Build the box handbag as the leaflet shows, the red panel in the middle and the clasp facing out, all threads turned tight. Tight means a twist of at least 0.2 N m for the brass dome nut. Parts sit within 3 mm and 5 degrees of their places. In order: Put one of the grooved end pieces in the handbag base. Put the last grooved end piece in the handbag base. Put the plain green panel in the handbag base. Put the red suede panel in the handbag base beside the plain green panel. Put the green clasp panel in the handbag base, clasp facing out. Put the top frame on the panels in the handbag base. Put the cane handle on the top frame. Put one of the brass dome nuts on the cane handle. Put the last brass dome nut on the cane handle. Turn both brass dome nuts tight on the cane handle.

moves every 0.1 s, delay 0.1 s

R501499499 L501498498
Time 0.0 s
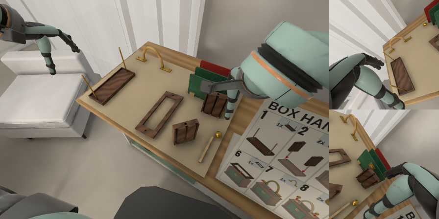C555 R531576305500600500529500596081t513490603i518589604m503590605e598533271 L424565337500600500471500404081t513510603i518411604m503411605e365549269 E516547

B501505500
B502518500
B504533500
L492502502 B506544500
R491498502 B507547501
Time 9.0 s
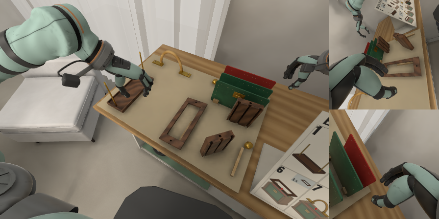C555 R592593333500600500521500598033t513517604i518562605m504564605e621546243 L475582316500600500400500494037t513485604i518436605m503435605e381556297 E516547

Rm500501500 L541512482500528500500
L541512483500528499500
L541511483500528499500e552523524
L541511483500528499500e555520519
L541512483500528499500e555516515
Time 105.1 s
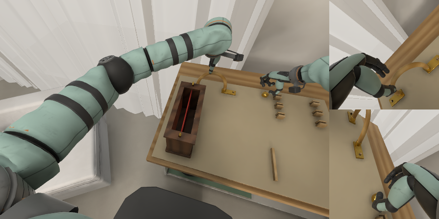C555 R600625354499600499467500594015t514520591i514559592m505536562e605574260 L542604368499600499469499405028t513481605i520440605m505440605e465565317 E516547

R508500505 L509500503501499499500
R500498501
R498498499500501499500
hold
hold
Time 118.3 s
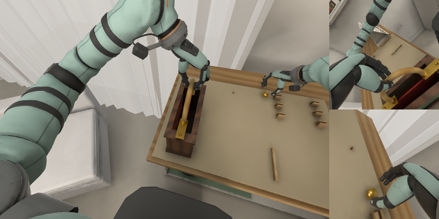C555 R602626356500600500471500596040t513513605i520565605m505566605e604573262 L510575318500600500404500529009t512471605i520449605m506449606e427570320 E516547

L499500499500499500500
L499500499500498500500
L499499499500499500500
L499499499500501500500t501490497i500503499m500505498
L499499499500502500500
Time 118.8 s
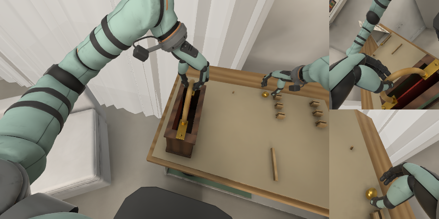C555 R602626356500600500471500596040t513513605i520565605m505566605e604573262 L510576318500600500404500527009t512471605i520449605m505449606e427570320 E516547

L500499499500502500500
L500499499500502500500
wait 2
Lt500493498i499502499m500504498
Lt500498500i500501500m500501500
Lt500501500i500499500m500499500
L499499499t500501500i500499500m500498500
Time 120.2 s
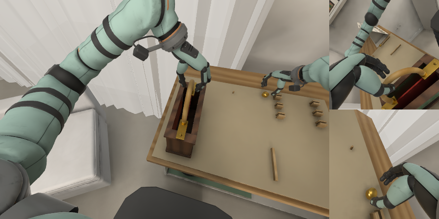C555 R602626356500600500471500596040t513513605i520565605m505566605e604573262 L510576318500600500405500530024t512479604i520441605m505442606e427570320 E516547

R499500498 L499497499
R499507498 L499489499
R499513499 L499479499t500504500i500496500m500497499
R499514499 L499469499t500507500i500493500m500493499
R499512498t500503500i500497500m500497500 L499462499m500494500
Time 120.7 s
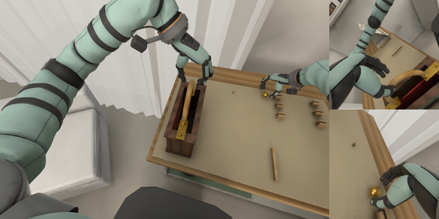C555 R602630356500600500471500596040t513513605i520565605m505566605e603575262 L510570318500600500405500530029t512482604i520440605m505440605e428567321 E516547

R500506498t500505500i500495500m500495500 L499461499e507473504
Ri500495500m500495500 L500465498
Rt500505500i500495500m500495500 L499473498m500499500
Rt500504500i500495500m500495500 L499482499
Rt500504500i500495500m500495500 L499490500
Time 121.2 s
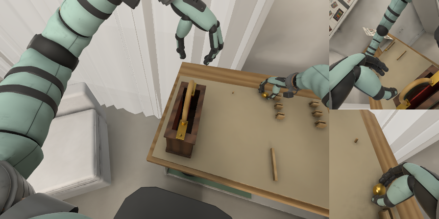C555 R603634356500600500471500596027t513519605i520558605m505559605e602577263 L510552319500600500405500530040t512487604i520435605m505434605e430551323 E516547

Rt500505500i500495500m500495500
Rt500505500i500495500m500495500
Rt499500500i500497500m500495500
Rt500503499i500499499m500499499
Rt500507498i500497499m500498499
Rt501513497i499496499m500497498
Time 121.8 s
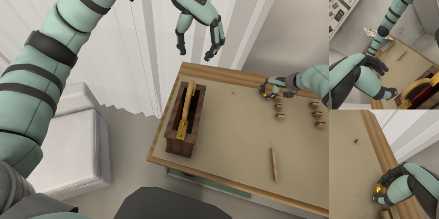C555 R603633356500600500471500596021t513520605i520554606m505554606e602577263 L510552319500600500405500530040t512487604i520435605m505434605e430551323 E516547

Rt501513497i499495499m500495498
R497491498500499499500i499494498m500494498
R494481496
R487472491500498500500
R478468485500497501500
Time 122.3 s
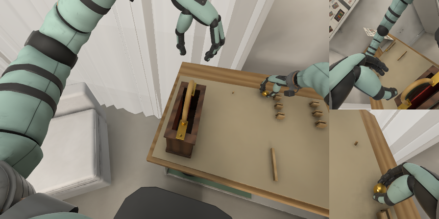C555 R601629355501600500469500595019t513523605i520554605m506554605e606574260 L510552319500600500405500530040t512487604i520435605m505434605e430551323 E516547

R471466480500496501500
R468465478500496500500
R467465478500495500500e513481491
R466464479499495501500
R466465479499495501500
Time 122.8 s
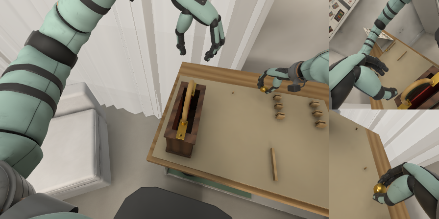C555 R585610345501600501462499593019t513523605i520553605m506554605e614565252 L510551319500600500405500530040t512487604i520435605m505434605e430550323 E516547

R466465478499494501500
R464468477499493501500
R462471476500492501500
R461475475499490501500
R459479474499488500500
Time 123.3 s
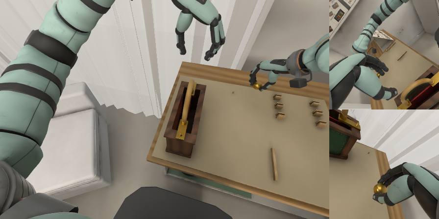C555 R567595334500600501453499588019t513523605i520553605m506554605e616558251 L510551319500600500405500530040t512487604i520435605m505434605e430550323 E516547

R457484473499486500500
R457487472499485501500
R457489472500485501500
R456490472500485501500
R456490472499484501500
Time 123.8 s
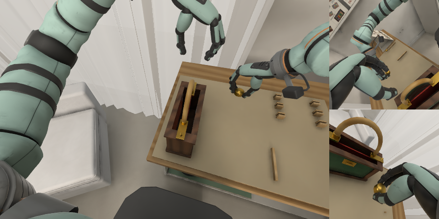C555 R545587320501600501432500573019t513523605i520553605m506554605e614554254 L510551319500600500405500530040t512487604i520435605m505434605e430550323 E516547

R456490472499484500500
R456489472499485500500
R456489472499485501500
R457491472500484501500
R457494472500484500500
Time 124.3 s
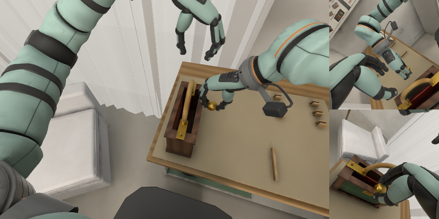C555 R521583305500600500414500551019t513523605i520553605m506554605e607552265 L510551319500600500405500530040t512487604i520435605m505434605e431550323 E516547

R462504475500487500500
R470519480500490501500
R481525487499493501500
R492522494
R499514497
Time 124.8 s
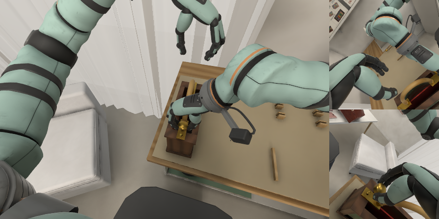C555 R503589294500600500405500530019t513523605i520553605m506554605e596556274 L510551319500600500405500530040t512487604i520435605m505434605e431550323 E516547

hold
hold
hold
hold
hold
hold
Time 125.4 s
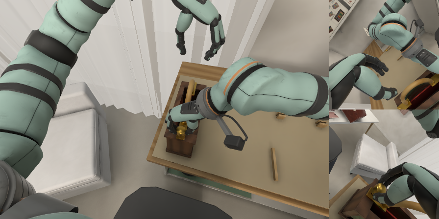C555 R502593294500600500405500530019t513523605i520553605m506554605e595559274 L510551319500600500405500530040t512487604i520435605m505434605e431550323 E516547

R501499499
R501500499
hold
R500498499
hold
R500499499
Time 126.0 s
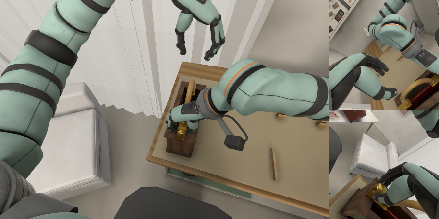C555 R502593294500600500405500530019t513523605i520553605m506554605e596559274 L510551319500600500405500530040t512487604i520435605m505434605e431550323 E516547

R500501501
R500502502
R500503500e499508499
R500504499
R500504499
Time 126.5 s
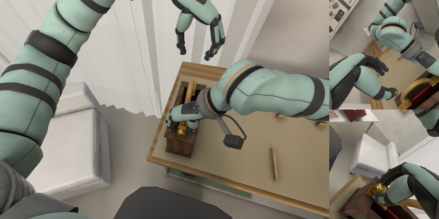C555 R502595294500600499405500530019t513523605i520553605m506554605e595562274 L510551319500600500405500530040t512487604i520435605m505434605e431550323 E516547

R500504499
R500504499
R500502499
R500500500
hold
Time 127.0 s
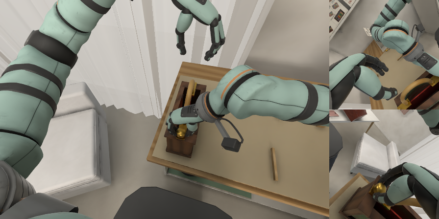C555 R502597295500600500405500530019t514523605i520554605m506554605e595564274 L510551319500600500405500530040t512487604i520435605m505434605e431550323 E516547

hold
R500499499
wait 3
Rt501509498i499496499m499495498
Rt500503500i500499500m500498500
Rt500499500i500501500m500501500
Rt500499500i500501500
Rt500498500i500502500m500502500
Rt500498500i500502500m500503500
Rt500495500i500506500m500507500
Rt499496500
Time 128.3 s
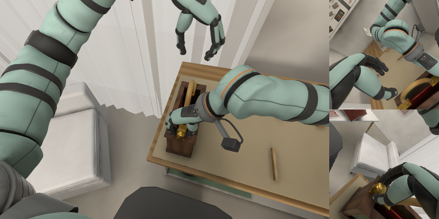C555 R502597294500600500405500530025t514520605i521557605m506557606e595564273 L510551319500600500405500530040t512487604i520435605m505434605e431550323 E516547

Rt499498500m500504500
Rm500501500
R500497499
R500488499
R500479499
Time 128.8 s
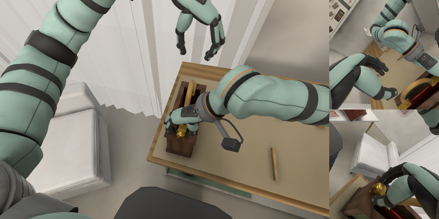C555 R502597294500600500405500530033t513517605i521561605m506562606e595563273 L510551319500600500405500530040t512487604i520435605m505434605e431550323 E516547

R500477499
R500480499
R500487499
hold
hold
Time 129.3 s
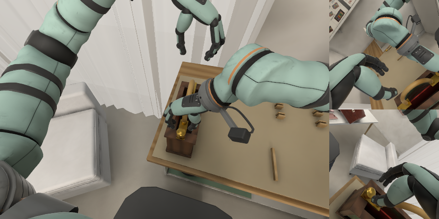C555 R503587295500600500405500530033t513517605i521562605m506562606e596556275 L510551319500600500405500530040t512487604i520435605m505434605e431550323 E516547

hold
B499498497
B497492487
B494483474
B490475461
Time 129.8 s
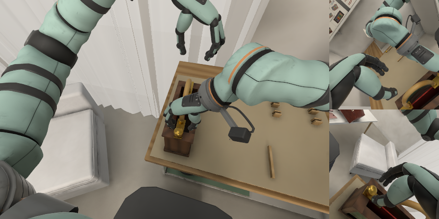C555 R503587294501600499405501530033t513517605i521562605m506562606e598555273 L510552318501600499405501530040t512487604i520435605m505434605e433550322 E516547

B486468449
B484462440
B482458433
B480456429
B480455428
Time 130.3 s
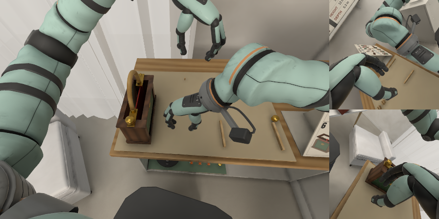C555 R502587294500600499405500530033t513517605i521562605m506562606e595555274 L510551318500600500405500530040t512487604i520435605m505434605e430550323 E516547

B480456429
B481458433
B484462440
B487468449
L496499501500500499500 B489475460
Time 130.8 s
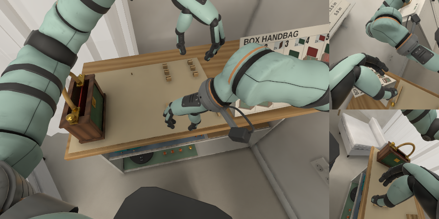C555 R502587295499600500405500530033t513517605i521562605m506562606e594556275 L510551319499600500405499530040t512487604i520435605m505434605e429550324 E516547

B493483473
B497492487
hold
hold
hold
